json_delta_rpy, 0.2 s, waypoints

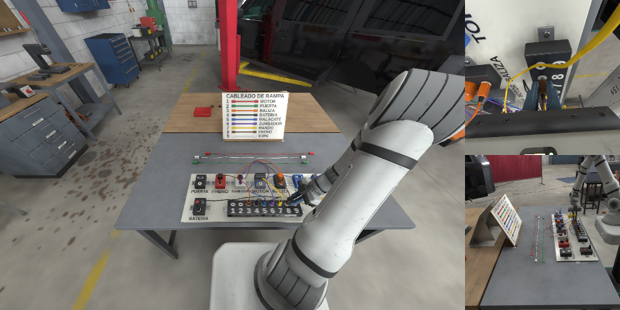R 343 -116 912, -1 55 -84, -100 0 1, 13. Base. Head 0 46. Camera 4 150 1561, 70 0 -72, 0 -100 0

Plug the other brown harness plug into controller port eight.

{"arm": {"position": {"x": 0.0, "y": 0.0, "z": -10.0}, "rotation": {"roll": -0.3, "pitch": -0.1, "yaw": -0.1}, "grip": 0.00}, "base": {"forward": 0.1, "left": 0.1, "turn_left": -0.1}, "head": {"pan": 0.1, "tilt": -0.5}}
